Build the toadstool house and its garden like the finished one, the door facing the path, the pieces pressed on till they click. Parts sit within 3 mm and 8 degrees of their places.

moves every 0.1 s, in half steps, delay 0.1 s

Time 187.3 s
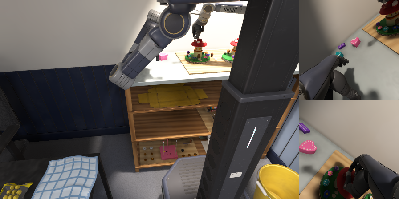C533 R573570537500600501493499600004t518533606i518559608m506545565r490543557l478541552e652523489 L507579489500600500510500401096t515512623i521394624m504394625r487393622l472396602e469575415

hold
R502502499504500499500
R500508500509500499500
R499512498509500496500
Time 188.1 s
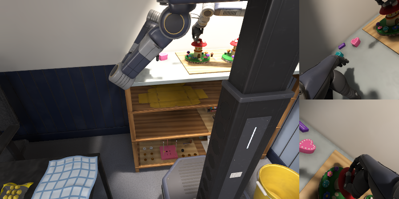C533 R573573537502600506493494600004t518533606i518559608m506545565r490543557l478541552e652525489 L507579489500600500510500401096t515512623i521394624m504394625r487393622l472396602e469575415

Rt500499500i500501500
R501500497t500497500i500502500
Rt500496500i500503499
Rt500496500i500503500
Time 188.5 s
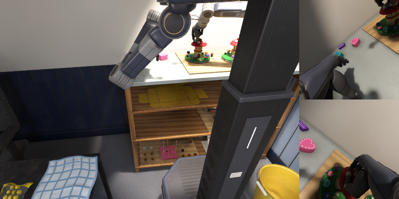C533 R573575537502600506493494600006t518532606i518561608m506545565r490543557l478541552e651526489 L507579489500600500510500401096t515512623i521394624m504394625r487393622l472396602e469575415

Rt500498500
Ri499503500m500499504r500499502l500499501
Rm500500506r500500504l500500503
Rm500500506r500499504l500499503
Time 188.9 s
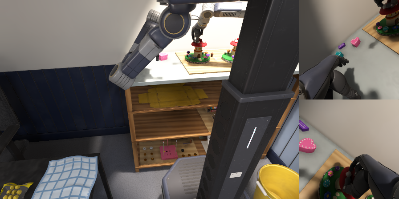C533 R573575537502600506493494600011t518528606i518564608m506544565r490542557l478541552e651526489 L507579489500600500510500401096t515512623i521394624m504394625r487393622l472396602e469575415

R502496499m500500505
R502492499498500501500m500499504r500500502l501498504
R502488499494500502500t500504500i501496500m500499503r500499505l501499505
R502486499492500503500t500505500i501495500m500500502
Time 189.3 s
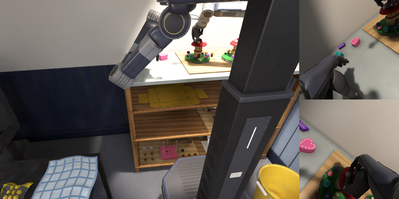C533 R573574537502600506493494600011t518528606i517566608m506544572r490541561l478540555e652526489 L507579489500600500510500401096t515512623i521394624m504394625r487393622l472396602e469575415

R502486499494500502500i501495500l500500502
R502488499497500502500i500495500
R502492499i500495500
R503498498498500501500t500501500i500495500e500494500
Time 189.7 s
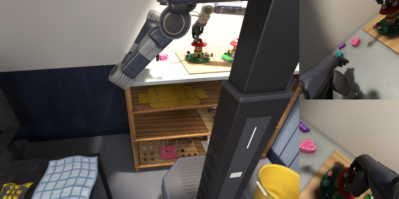C533 R573571537500600501493499600004t518533606i518560608m506544574r490541566l479539559e652525489 L507579489500600500510500401096t515512623i521394624m504394625r487393622l472396602e469575415

Rt500502500i501495500
R502506499t500503500i501495499
R501514497t500503500i501495499
R501516497t500503500
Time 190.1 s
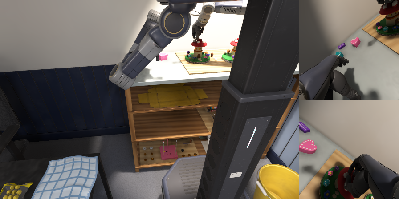C533 R573572537500600500493500600000t518535606i519554608m506544574r490541566l478539559e652524489 L507579489500600500510500401096t515512623i521394624m504394625r487393622l472396602e469575415

R501514497t500503500
R503518498t500503501
R503522498
Rt500503501
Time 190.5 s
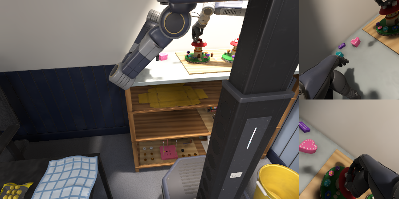C533 R573573537499600501493499600000t517538605i520551606m506544574r490541566l478539559e652526489 L507579488500600500510500401096t515512623i521394624m504394625r487393622l472396602e469575415

hold
hold
R502508499499500498500
R502496499500500500500t500495502i498509502
R502486499t500486502i497518501
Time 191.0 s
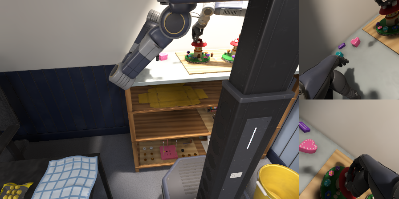C533 R573573537499600501493499600000t517539606i520552607m506544574r490541566l478539559e652526489 L507579488500600500510500401096t515512623i521394624m504394625r487393622l472396602e469575415

R504472499t501484502i498516501e504484499
R517452501t500491501i499508500e512470497
R533436507502498499500t500499499e524470489
R555436519500496500500i500499500e537474483
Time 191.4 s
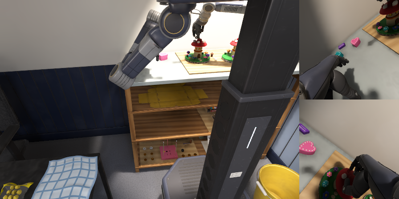C533 R574567538499600501493499600016t518525608i517568608m506544574r490541566l478539559e653522489 L507579489500600500510500401096t515512623i521394624m504394625r487393622l472396602e469575415

R575446527500494500500i500499500e555482474
R586458530500494500500e560492468
R591468526500494500500t500501500e556494466
R596478523500494500500e559500459
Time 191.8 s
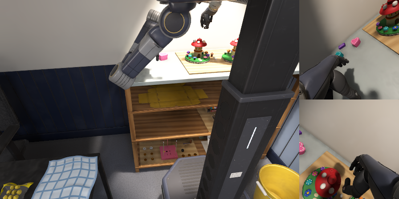C533 R589555543499600502489498599014t517527607i517567608m506544574r490541566l479539559e664518483 L507579489500600500510500401096t515512623i521394624m504394625r487393622l472396602e469574415

R599484519500494500500 Le498500504
R600494514500494500500
R601502508500494500500
R602514498500494500500
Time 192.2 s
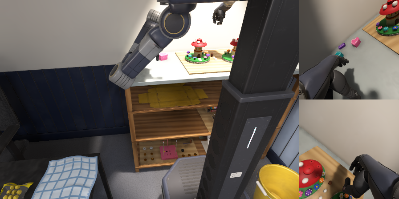C533 R611552548499600501484498599013t517527607i517567608m506544574r490541566l479539559e677519474 L507579489500600500510500401096t515512623i521394624m504394625r487393622l472396602e469574415

R599520490500492500500
R594528484499492498500e540532445
R591534479499494498500e537530443
R587538472500494500500e535532437
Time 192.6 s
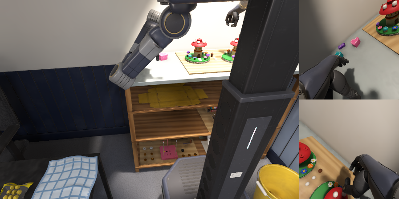C533 R634557547499600501479499598013t517527607i517567608m506544574r490541566l478539559e688526461 L507579489500600500510500401096t515512623i521394624m504394625r487393622l472396602e469575415

R584544464500494500500
R580548462499494498500
R577552461499494498500
R572556460500496500500e513538436
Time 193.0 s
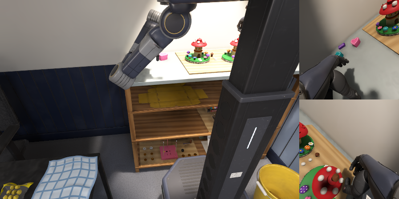C533 R653566540500600501474499597013t517527607i517567608m506544574r490541566l478539559e694534446 L507579489500600500510500401096t515512623i521394624m504394625r487393622l472396602e469575415

R566560459500496500500
R560568461500496500500
R554576465500496500500
R541578471e492538462
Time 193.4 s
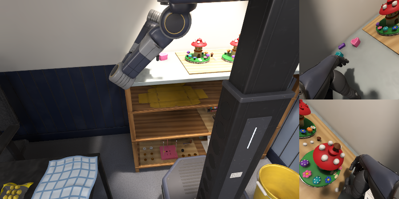C533 R668580531499600501471499596013t517527607i517567608m506544574r490541566l478539559e696544432 L507579489500600500510500401096t515512623i521394624m504394625r487393622l472396602e469575415

R526574481499498498500
R512556490
R504534495
R501514497
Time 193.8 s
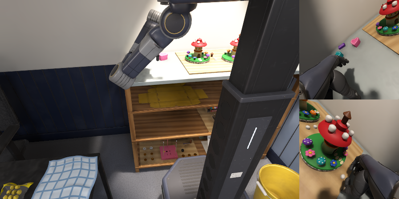C533 R674596527500600500469500595013t517527607i517567608m506544574r490541566l478539559e694552426 L507579489500600500510500401096t515512623i521394624m504394625r487393622l472396602e469575415

hold
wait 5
R498498497
hold
R499498498
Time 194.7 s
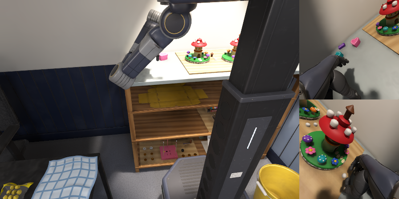C533 R675598527500600500469500595013t517527607i517567608m506544574r490541566l478539559e693553426 L507579489500600500510500401096t515512623i521394624m504394625r487393622l472396602e469575415

hold
R499502498
R499512498
R499522498
R499528498
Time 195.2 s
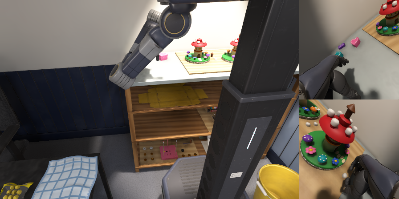C533 R675600527500600500469500595013t517527607i517567608m506544574r490541566l478539559e693554426 L507579489500600500510500401096t515512623i521394624m504394625r487393622l472396602e469575415

R499526498
R499520498
R499510498
R499502498
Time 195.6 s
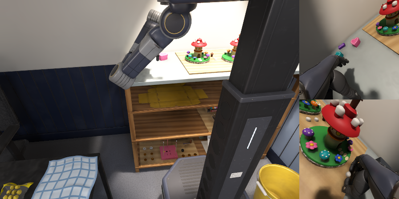C533 R674606527500600500469500595013t517527607i517567608m506544574r490541566l479539559e691557425 L507579489500600500510500401096t515512623i521394624m504394625r487393622l472396602e469575415

hold
Rt500504500i500495500
Ri501495500
Rt500504500i501495500
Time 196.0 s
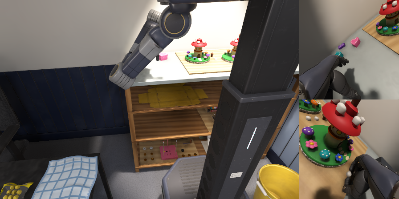C533 R674606527500600500469500595011t517529607i517565608m506544574r490541566l478539559e691557425 L507579489500600500510500401096t515512623i521394624m504394625r487393622l472396602e469575415

Ri501495500
Rt500502500i500495500
Ri500495500
Rt500499499i500499499
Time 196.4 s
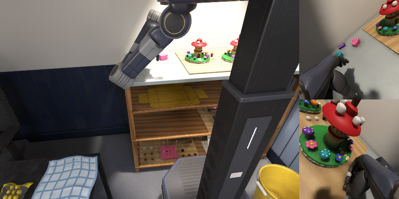C533 R674606527500600500469500595005t517532607i518560609m506544574r490541566l478539559e691557425 L507579489500600500510500401096t515512623i521394624m504394625r487393622l472396602e469575415

Rt501502498i501497498m500500498r500500498l500500499
Rm500500497r500500497l501500497
R500486500t501504498i501496498m500500497e507488503
R497472502500498500500t500503499m500500497r500500497
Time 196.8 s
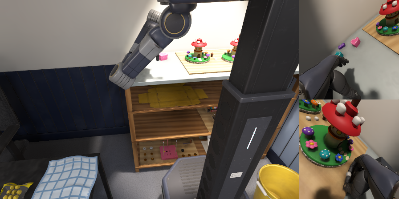C533 R674606527500600500469500595004t518532606i519559608m506544572r490540564l479539558e691557425 L507579489500600500510500401096t515512623i521394624m504394625r487393622l472396602e469575415

R487454513500494500500i500495498m500500497r500500497l500500498
R476440530500488500500m500500497l500500498
R461440547500480500500m500500497r500500497l500500498
R447448561500472500500i501495498m500500497l500501498e494462583
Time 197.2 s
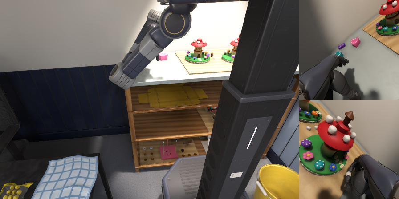C533 R671595532500600500462500593004t518533606i518559608m506544569r491540561l479539555e693552430 L507579489500600500510500401096t515512623i521394624m504394625r487393622l472396602e469575415

R439454568502468499500e485462591
R437460568502468499500m500501497r499501498l500501498e475468593
R435464564500468500500e465474592
R431466562501466502500e455476589
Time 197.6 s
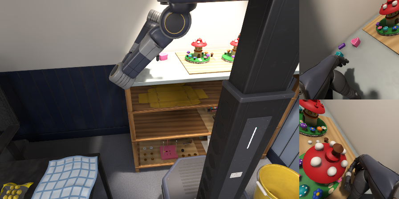C533 R657586547500600500441500581004t518533606i518559608m506544565r490541558l479540553e690544450 L507579489500600500510500401096t515512623i521394624m504394625r487393622l472396602e469575415

R428470554501464502500e449474583
R428470547502466499500e444472579
R425470539502466499500e442472572
R423472529500466500500
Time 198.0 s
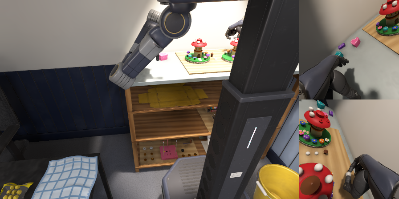C533 R641579560500600500422500562004t518533606i518559608m506545564r490541558l478541552e679538469 L507579489500600500510500401096t515512623i521394624m504394625r487393622l472396602e469575415

R422472520500466500500
R422474513503464501500
R420478502503464501500
R419480493500466500500
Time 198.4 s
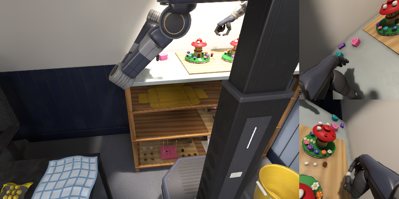C533 R624574564500600501408499538004t518533606i518559608m506545564r490541558l478541552e666533481 L507579489500600500510500401096t515512623i521394624m504394625r487393622l472396602e469575415

R418482484500466500500e445480533
R415484476500466500500e452482525
R415488469500466500500
R414492463500466500500
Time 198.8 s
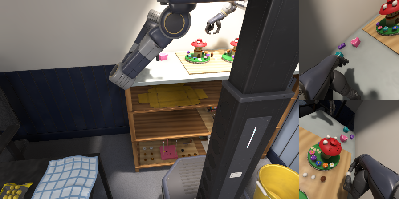C533 R605570561500600500401500512004t518533606i518559608m506545564r490541558l478541552e655529488 L507579489500600500510500401096t515512623i521394624m504394625r487393622l472396602e469575415

R412494457500466500500
R413496452500466500500
R419498450500468500500e462498511
R429500453500472500500t498502499i501495497r500501499l500501500
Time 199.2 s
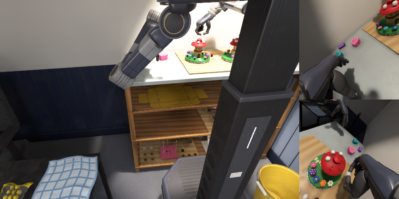C533 R585569551500600500401500486004t518533606i518559608m506545564r490541558l478541552e645530491 L507579489500600500510500401096t515512623i521394624m504394625r487393622l472396602e469575415

R451502465500480500500
R471504478498488501500
R488502489
hold
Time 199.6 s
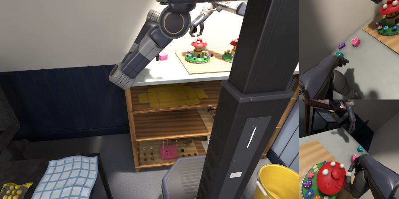C533 R575570545500600500404500472004t517533606i518559608m506545564r490542557l478541552e640530492 L507579489500600500510500401096t515512623i521394624m504394625r487393622l472396602e469575415

hold
hold
hold
R503500498
hold
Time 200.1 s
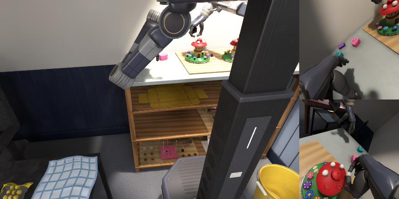C533 R575570545500600499404500473004t517533606i518559608m506545564r490542557l478541552e640531492 L507579489500600500510500401096t515512623i521394624m504394625r487393622l472396602e469575415

hold
hold
R502508496502500499500
R502518496
R502520496
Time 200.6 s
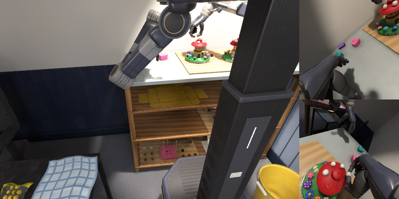C533 R575571545500600500404500473004t517533606i518559608m506545564r490542557l478541552e640531492 L507579489500600500510500401096t515512623i521394624m504394625r487393622l472396602e469575415

R502516496t501502499i501496498
R502510496t500501499i500499499
Rt500499500i500501500
Rt500497500i500502500
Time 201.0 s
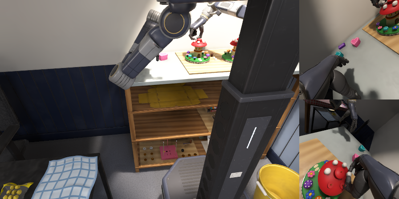C533 R575574545500600500404500473004t517533606i518559608m506545564r490542557l478541552e640533492 L507579489500600500510500401096t515512623i521394624m504394625r487393622l472396602e469575415

R502498499t500496500i500503500
Rt500495500i500504500
Rt500498500
Ri499503499m500499503r500500502l500499502
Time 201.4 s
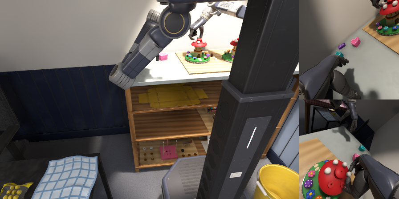C533 R576575545500600500404500473010t517529606i518563608m506545564r490542557l478541552e640533492 L507579489500600500510500401096t515512623i521394624m504394625r487393622l472396602e469575415

Rm500499506l500499504
Rm500500506r500499506l500500503
R501496497m500500506r500499504l501499504
R501492497t501500500m500500504r500500504
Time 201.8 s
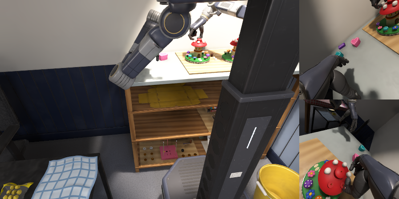C533 R576575545500600500404500473012t517528606i517566608m506544569r490542560l478541555e640533492 L507579489500600500510500401096t515512623i521394624m504394625r487393622l472396602e469575415

R501490497t501504500i501496500m500499504r500499504l501498504
R501488497t501505500i501495500m500500502
R501488497
R501490497i500495500
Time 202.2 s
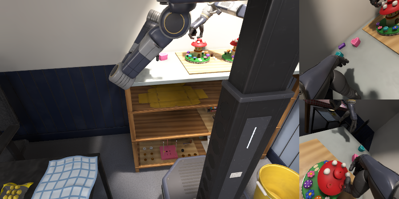C533 R575573545500600500404500473007t518531606i518563608m506543574r490540565l479539559e640532492 L507579489500600500510500401096t515512623i521394624m504394625r487393622l472396602e469575415

Ri500495500
Rt499501500i500495500
Rt500502500i501495500
R503506498t500503500i501495500
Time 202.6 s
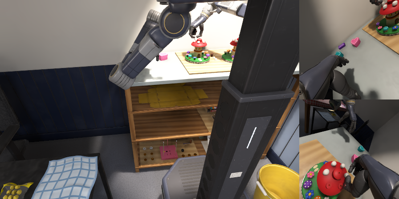C533 R575572545500600500404500473002t518534606i518557608m506544574r490540566l479539560e640532492 L507579489500600500510500401096t515512623i521394624m504394625r487393622l472396602e469575415

R503512498t500503500i501495500
R501516497t500503500
R501516497t500503500
R503520498
